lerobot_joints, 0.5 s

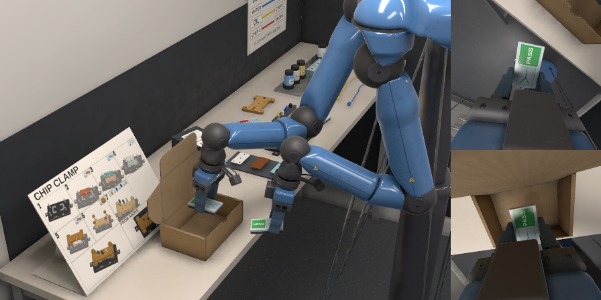R joints -40 26 80 -9 -101 62, 503 98 113, 16 -7 -98, -40 -92 0, 49. L joints -5 -26 140 -1 -103 5, 303 200 130, 20 0 -98, 0 -100 0, 49. Torso joints 830. Base. Camera 280 1666 1160, 9 -87 -48, -99 -10 -1
{"right_j1.pos": -40.4, "right_j2.pos": 25.9, "right_j3.pos": 79.6, "right_j4.pos": -9.3, "right_j5.pos": -101.1, "right_j6.pos": 61.8, "right_grip.pos": 53, "left_j1.pos": -5.0, "left_j2.pos": -26.0, "left_j3.pos": 140.4, "left_j4.pos": -0.9, "left_j5.pos": -103.0, "left_j6.pos": 4.8, "left_grip.pos": 53, "t1.pos": 830.4, "forward.pos": 0.0, "left.pos": 0.0, "turn_left.pos": 0.0}

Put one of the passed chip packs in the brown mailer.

{"right_j1.pos": -39.9, "right_j2.pos": 26.0, "right_j3.pos": 77.0, "right_j4.pos": -9.1, "right_j5.pos": -98.3, "right_j6.pos": 61.8, "right_grip.pos": 48, "left_j1.pos": -5.0, "left_j2.pos": -25.9, "left_j3.pos": 140.4, "left_j4.pos": -0.9, "left_j5.pos": -103.0, "left_j6.pos": 4.8, "left_grip.pos": 48, "t1.pos": 830.4, "forward.pos": 0.0, "left.pos": 0.1, "turn_left.pos": 0.0}
